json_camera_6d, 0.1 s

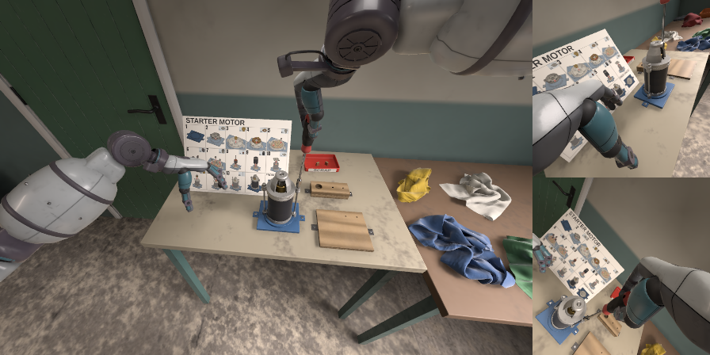R 105 -124 479, 14 67 73, -18 -70 69, 12, tips 20 37 153, 23 81 154, 9 56 79. L -197 56 648, 23 83 50, -66 51 -55, 111, tips 21 8 153, 34 -123 155, 9 -124 154. Base. Camera 611, 0 -73 -69
{"right": {"position": [0.105, -0.124, 0.479], "rotation": [-0.975, 0.222, -0.022, -0.176, -0.704, 0.688], "gripper": 0.012, "thumb": [0.020, 0.037, 0.153], "index": [0.023, 0.081, 0.154], "middle": [0.009, 0.056, 0.079]}, "left": {"position": [-0.197, 0.056, 0.648], "rotation": [0.720, 0.203, -0.664, -0.655, 0.514, -0.553], "gripper": 0.111, "thumb": [0.021, 0.008, 0.153], "index": [0.034, -0.123, 0.155], "middle": [0.009, -0.124, 0.154]}, "base": [0.000, 0.000, 0.000]}

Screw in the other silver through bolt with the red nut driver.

{"right": {"position": [0.105, -0.119, 0.482], "rotation": [-0.934, -0.097, 0.343, 0.314, -0.681, 0.662], "gripper": 0.000, "thumb": [0.026, 0.078, 0.135], "index": [0.031, 0.040, 0.136], "middle": [0.009, 0.056, 0.079]}, "left": {"position": [-0.198, 0.057, 0.648], "rotation": [0.719, 0.201, -0.665, -0.655, 0.515, -0.553], "gripper": 0.111, "thumb": [0.021, 0.007, 0.153], "index": [0.033, -0.124, 0.155], "middle": [0.009, -0.124, 0.154]}, "base": [0.000, 0.000, 0.000]}
